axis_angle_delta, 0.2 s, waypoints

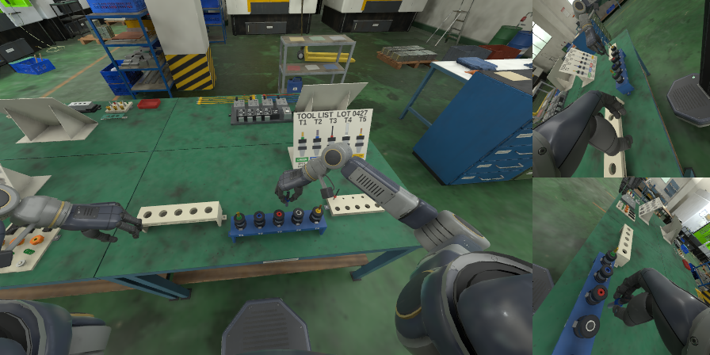R 453 -115 206, 0 0 -100, 19 98 0, 9, tips 15 34 124, 24 57 125, 6 59 125, -10 43 56, -22 42 51. L 341 374 255, 0 0 -100, -25 97 0, 40, tips 15 -19 124, 24 -74 125, 7 -74 125, -10 -40 66, -21 -39 60. Base. Camera 110 -6 743, 64 -6 -77, -9 -100 0

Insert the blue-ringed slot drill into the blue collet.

right position: -1.3 5.6 0.0; rotation: 0.06 0.01 1.00 7.5; gripper: 0.0; thumb: 0.1 1.1 -0.4; index: -0.1 -0.5 -0.2; middle: 0.0 -0.5 -0.2; ring: 0.0 -0.1 0.0; little: 0.1 0.0 0.1
left position: 0.0 0.0 0.0; gripper: 4.0; thumb: 0.0 0.0 0.0; index: 0.0 0.0 0.0; middle: 0.0 0.0 0.0; ring: 0.0 0.0 0.0; little: 0.0 0.0 0.0
base: 0.0 0.0 0.0
